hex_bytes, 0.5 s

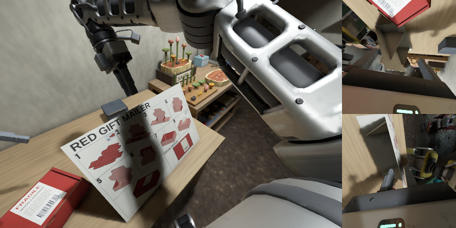R -124 183 308, 36 87 -34, 64 -50 -59, 30. L -387 262 129, 70 67 25, -33 0 94, 110. Base. Head -24 42. Camera 491, 0 67 74, 100 0 0

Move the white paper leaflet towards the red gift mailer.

7FD85C75D7EC81180A5DD800800800800800800000800800800800800
